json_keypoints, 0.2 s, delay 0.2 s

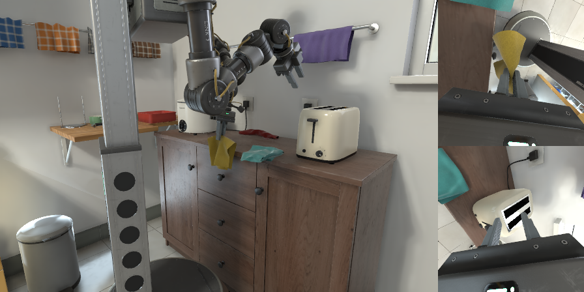R 497 -149 1099, 69 22 -69, 66 21 72, 42. L 304 104 858, -19 -6 -98, -93 -31 21, 10. Base. Camera -175 -904 1080, 41 88 -23, 90 -43 -1
{"right": {"points": [414.0, -174.7, 1181.7, 475.9, -155.2, 1076.1, 517.3, -142.3, 1121.2]}, "left": {"points": [327.2, 111.4, 975.9, 290.1, 99.0, 861.5, 317.6, 108.4, 855.4]}, "base": [0.0, 0.0, 0.000]}

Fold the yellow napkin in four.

{"right": {"points": [413.9, -174.7, 1181.7, 475.8, -155.1, 1076.0, 517.2, -142.3, 1121.1]}, "left": {"points": [363.2, 124.3, 967.7, 324.8, 111.3, 854.1, 347.9, 119.1, 848.2]}}
